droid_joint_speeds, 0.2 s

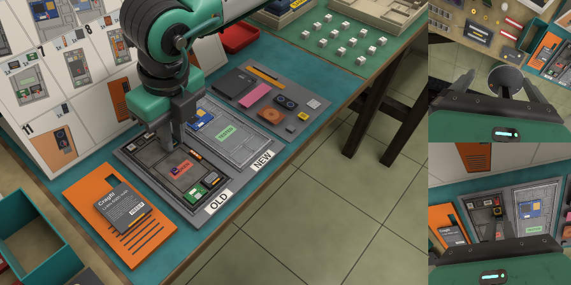R joints 89 41 -96 108 -93 84 -99, 548 -166 29, -1 0 -100, -24 -97 0, 16. L joints 103 45 -81 113 -74 103 -109, 499 184 234, 0 0 -100, 0 -100 0, 110. Torso joints 531. Camera 306 128 467, 31 -56 -77, -87 -49 1

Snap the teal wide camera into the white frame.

[-0.01, 0.00, -0.01, 0.00, -0.01, -0.01, 0.00, 0.85, 0.00, 0.00, 0.00, 0.00, 0.00, 0.00, 0.00, 0.00, 0.000]
